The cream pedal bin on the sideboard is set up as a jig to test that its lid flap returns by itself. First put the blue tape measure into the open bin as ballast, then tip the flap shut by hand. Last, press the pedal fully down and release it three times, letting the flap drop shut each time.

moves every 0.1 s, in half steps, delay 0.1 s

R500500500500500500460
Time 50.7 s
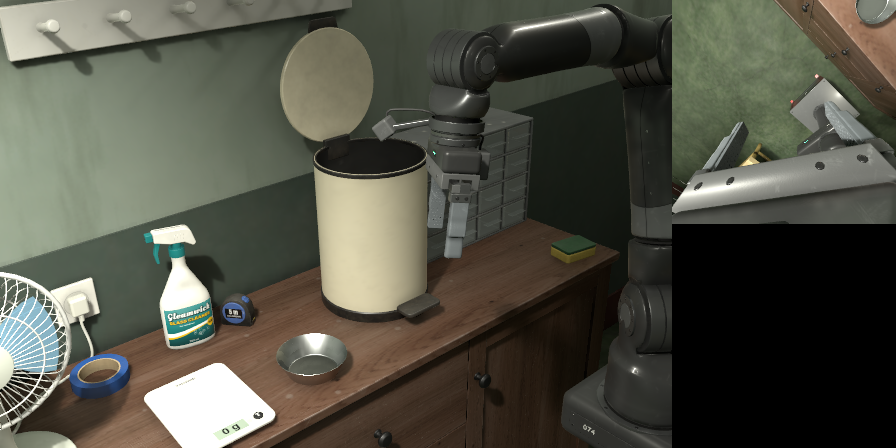C525 R528605459489599488495512599110e616560523

R498502506500506502460
R493508512502518504460
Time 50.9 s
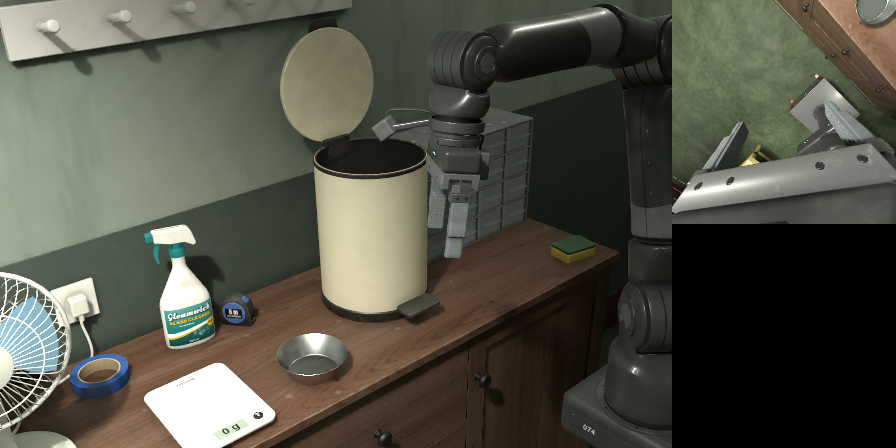C525 R528605459489599488496512599110e616560523

R489514521502532506461
R484518527502542506500
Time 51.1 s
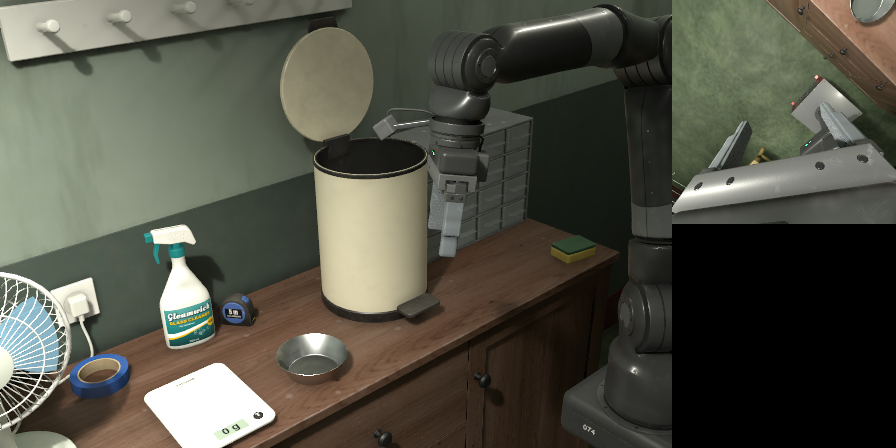C525 R527607461486598490506511599090e618560523

R480524537499550510500
R474530541499558512500
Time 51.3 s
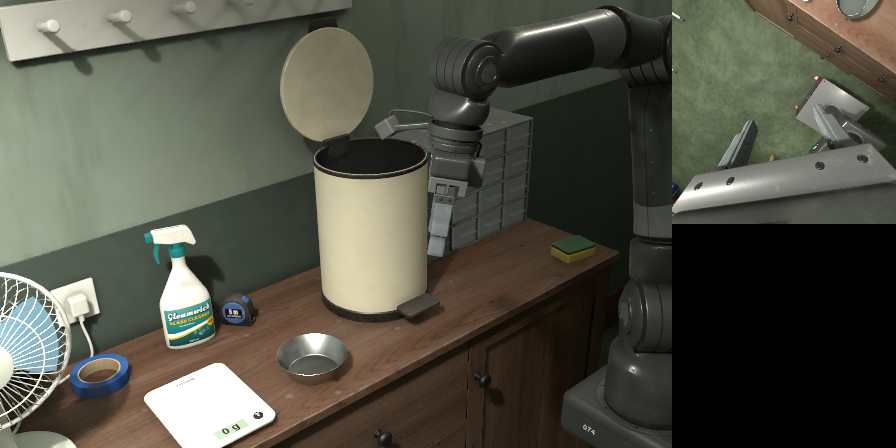C525 R525609465482598493523511597072e620560523

R467534548497564514500
R463536548495566516500
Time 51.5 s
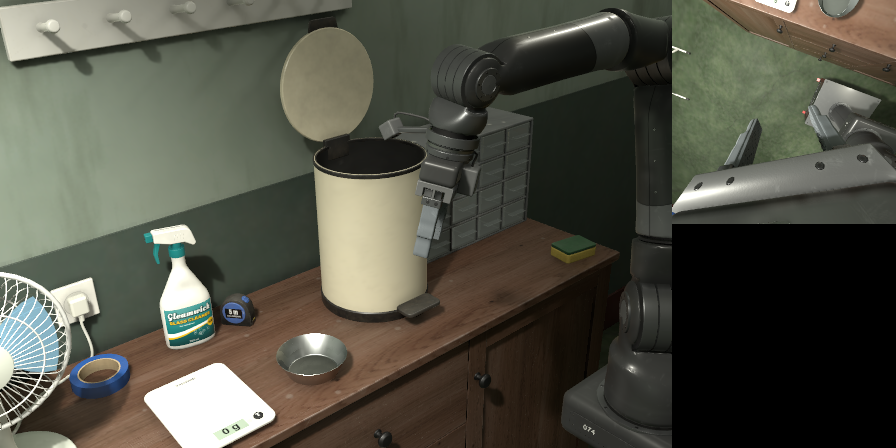C525 R522613469476597497543514589069e622559522

R461538552491566518500
R459540552489564517500
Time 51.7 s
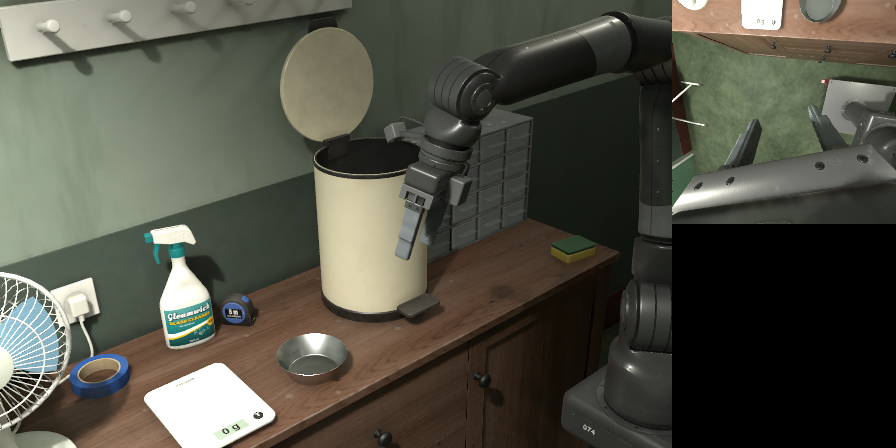C525 R518617474470595500561519577069e624559521

R453542553487564517500
R449546551487562517500
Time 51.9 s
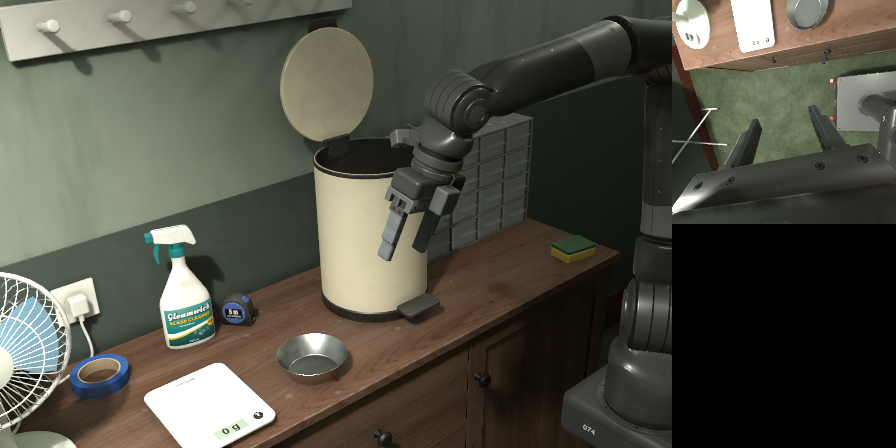C525 R515620478466594503572524565069e625559520

R445548555485562519500
R441550557483562519500
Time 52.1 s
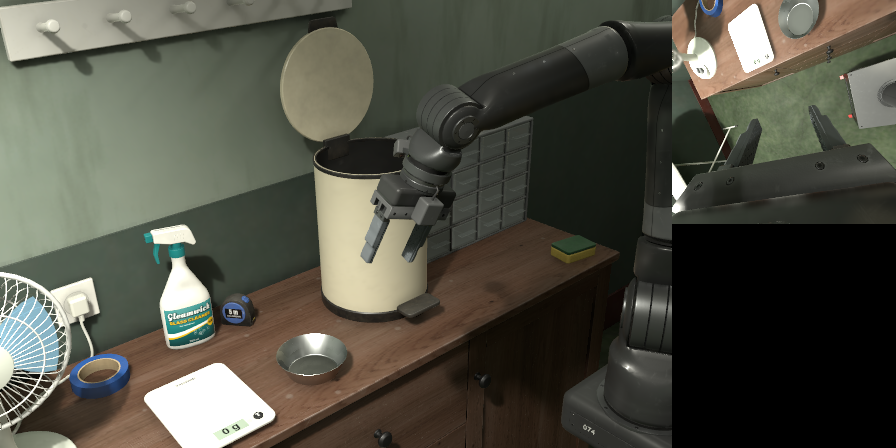C525 R509624484461592506583532546069e625558516

R437554559479562519500
R431560558479560519500
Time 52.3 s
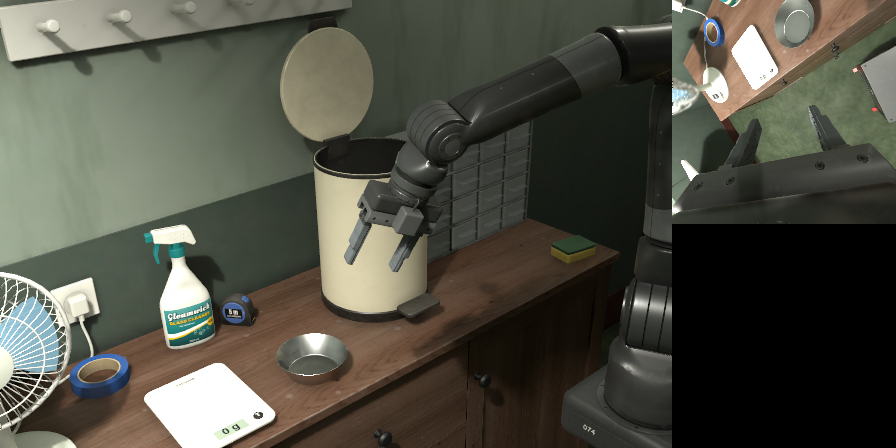C525 R503630489457590509588539525069e623557511

R425564560477560519500
R419566560475560521500
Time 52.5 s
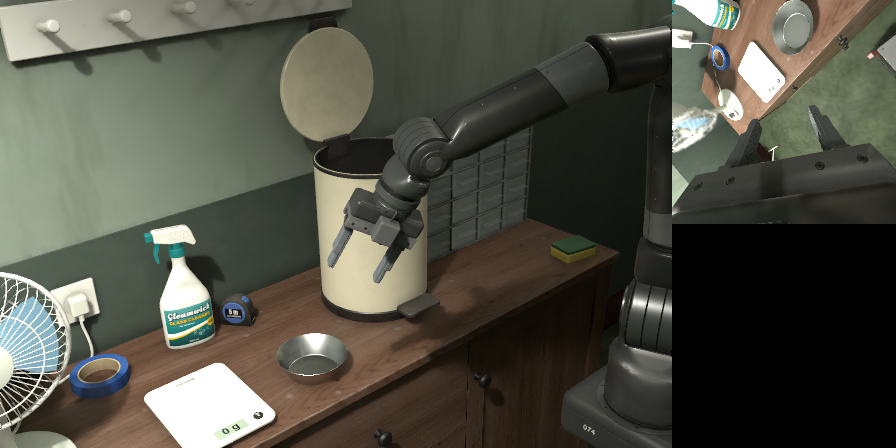C525 R494638497453588512588547497069e616557499

R414568563473558521500
R412570567473558519500
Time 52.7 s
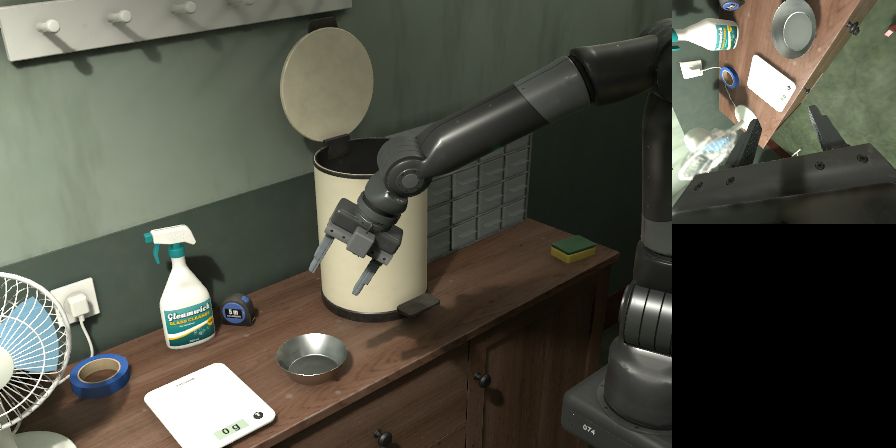C525 R486645503450586514582552474069e608558489

R412574573471558518500
R416572579471556520500
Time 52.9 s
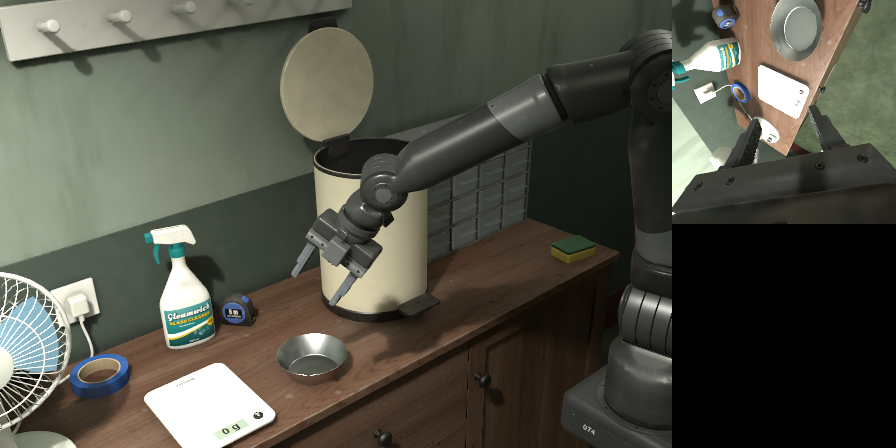C525 R479650508449584516574553458069e602559484

R421572586469556520500
R427568588467556520500e392544506
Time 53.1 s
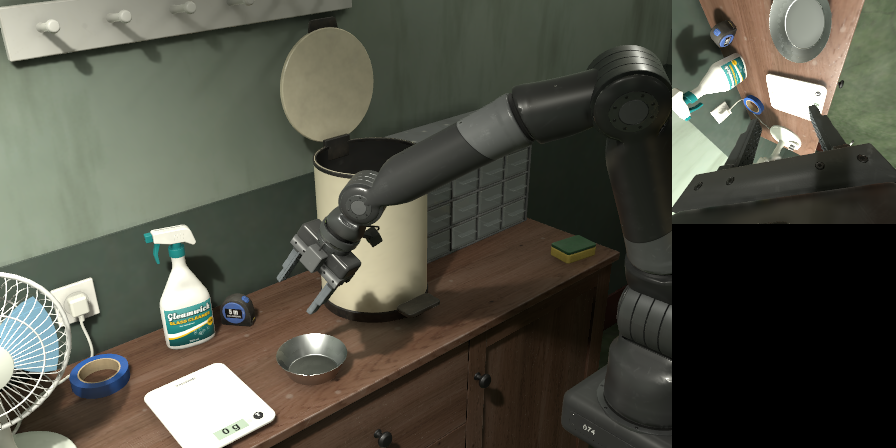C525 R471657516446583517560552440069e590563479

R433566594467554518500e399546524
R438564601467554520500e408544541
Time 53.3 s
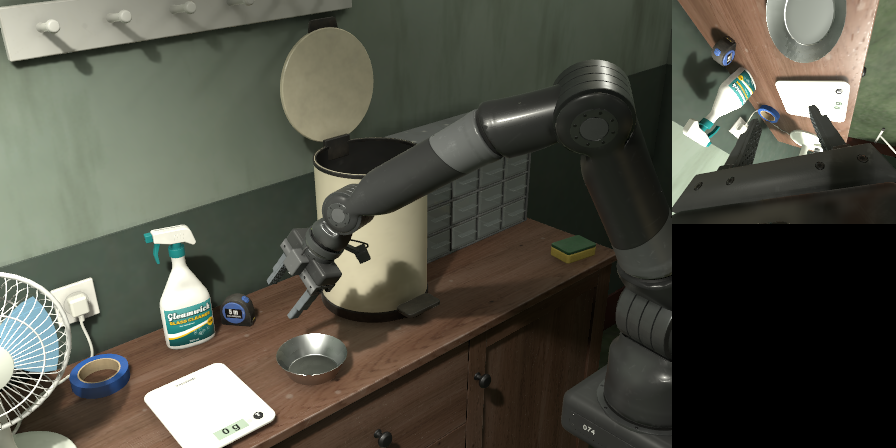C525 R463664525445581519543547423069e579568479

R446560607465552520500e417544560
R452558612465552520500
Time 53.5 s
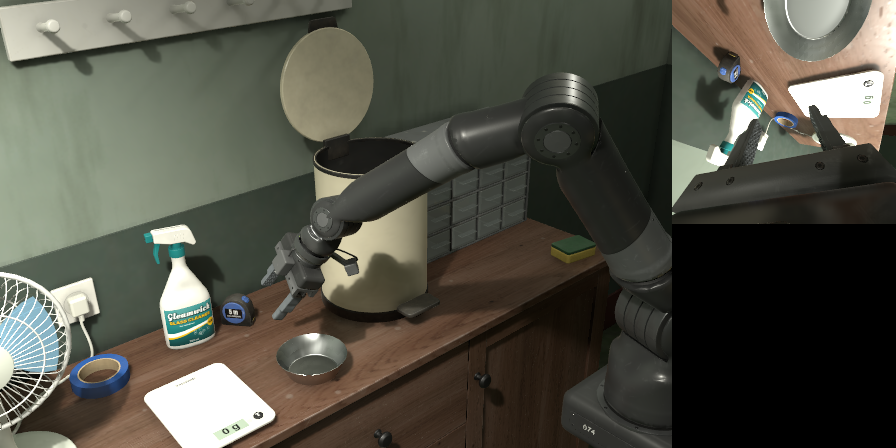C525 R457671536443580520524540412069e569572483

R460552616465550518500
R464550616465548518500
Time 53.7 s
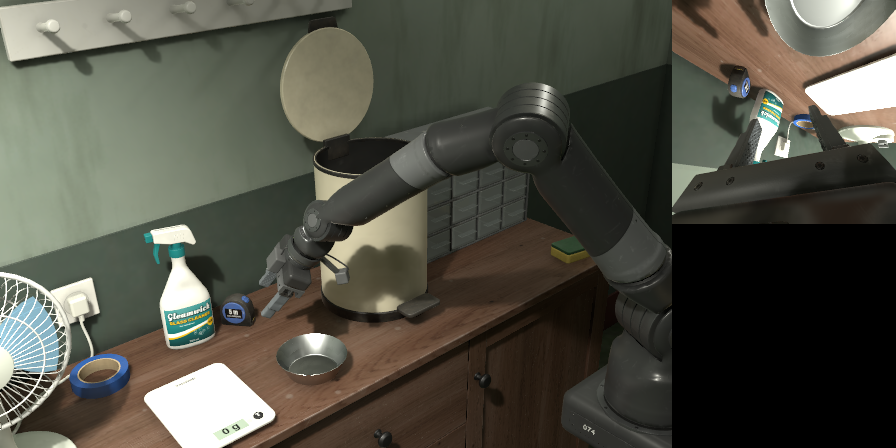C525 R453677547442579521505530405069e562577489

R472544615467544518500
R478538607471540516500
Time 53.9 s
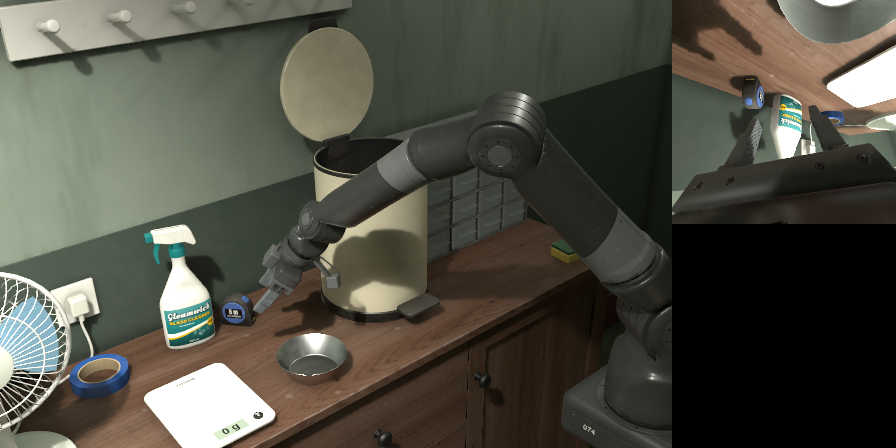C525 R449682559441578522488518402069e555582497

R485528587477532513500
R490520566483522509500
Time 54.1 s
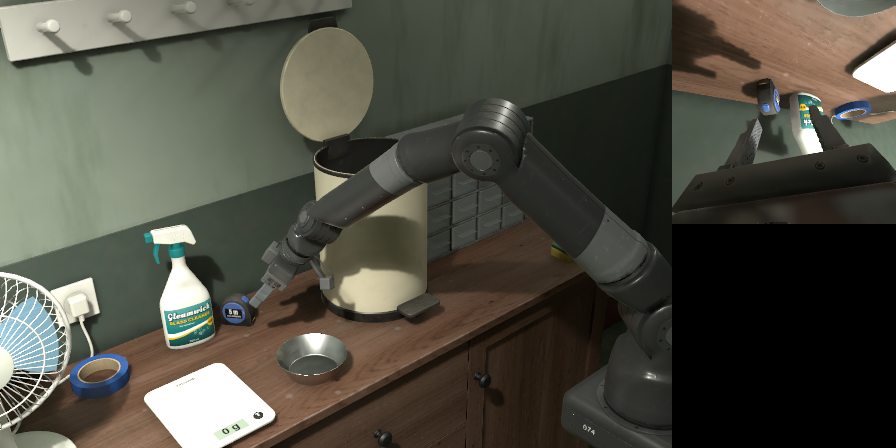C525 R447685570440577522473507404069e551586505

R494512540490514505500
hold
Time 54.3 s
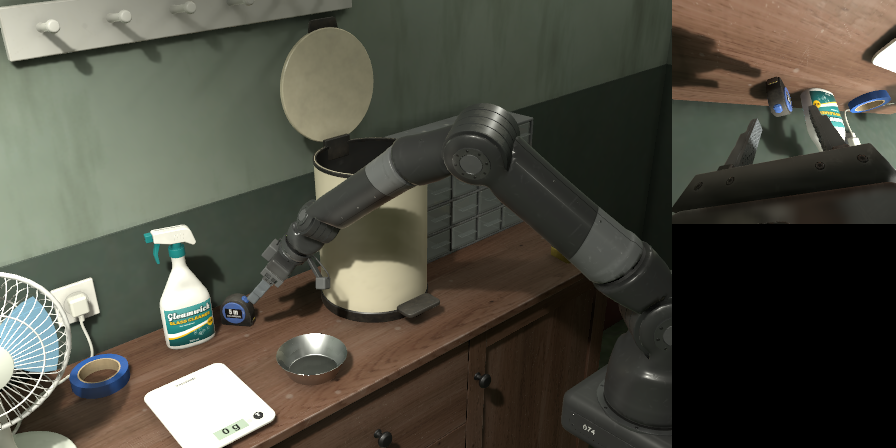C525 R447687577440577523466501406069e548590510

R498500500
hold
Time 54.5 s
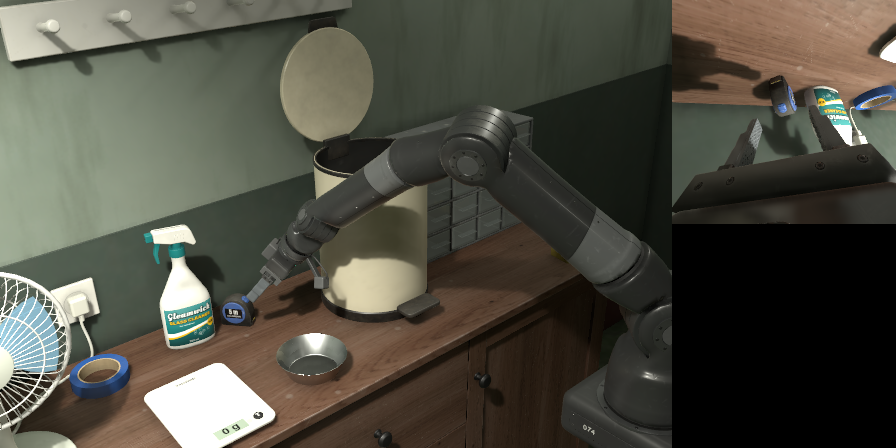C525 R446688577440576523465500406069e548590510

hold
R492510506
R481522511e478524505
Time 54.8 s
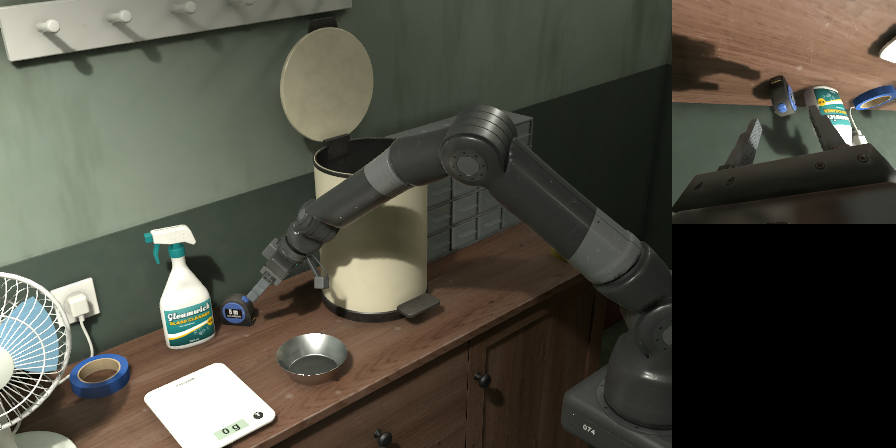C525 R446688577440576523465500406069e547590511

R469540516500502500500
R459548518
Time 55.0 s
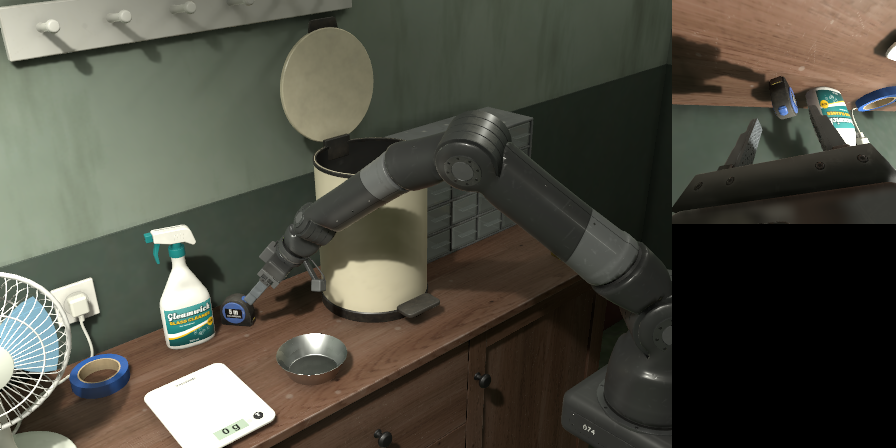C525 R444690578440577523465500406069e546592511

R457554518
R461550516500500502460
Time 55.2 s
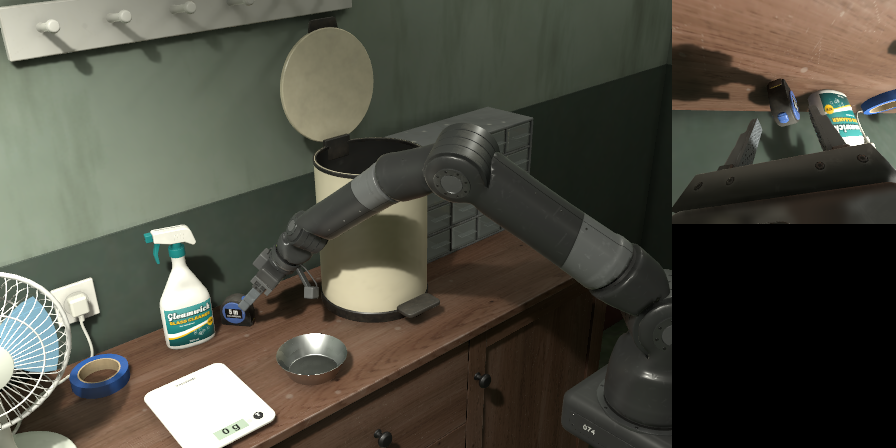C525 R440696580440577523464500407069e542597512

R467540512500500502460
R475530509500500500460
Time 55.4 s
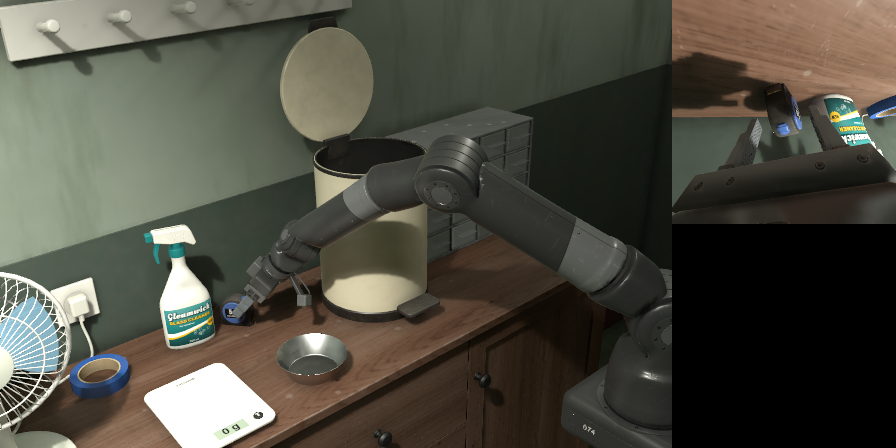C525 R435702582440576523464500407069e537605515

R486514505
R496506502500500500460
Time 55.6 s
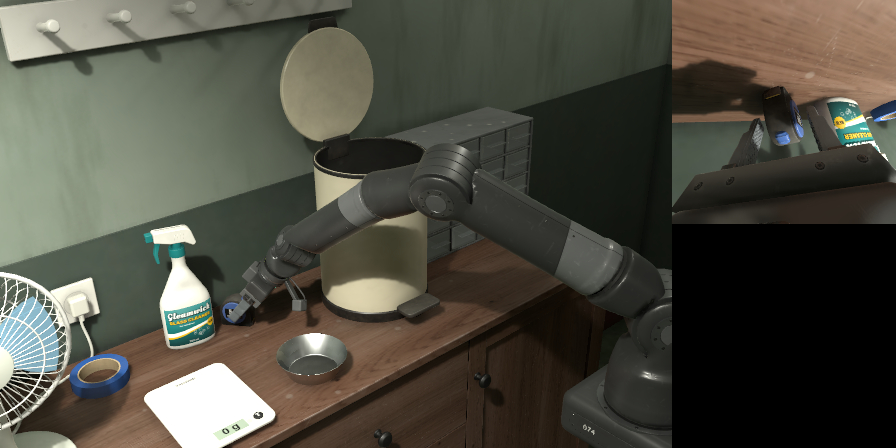C525 R433704583440577523464500407053e535608515

R500498500500500502460
R500500500500500500460
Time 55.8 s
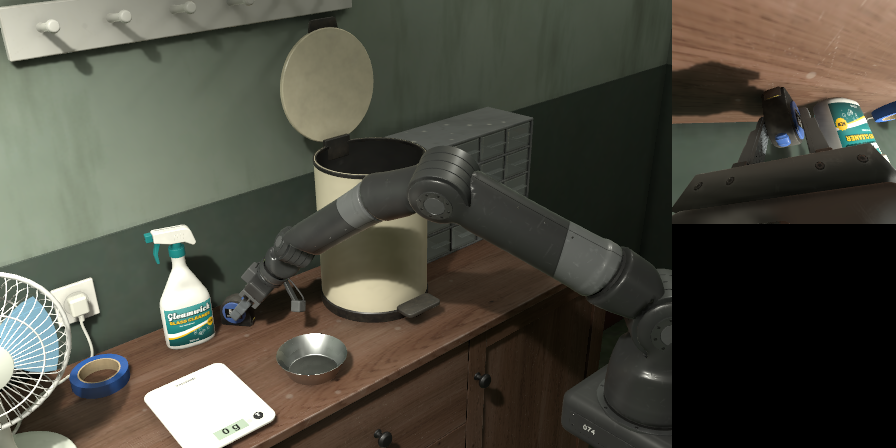C525 R433704583440576523464500407040e535608516

R500498500500500500464
hold
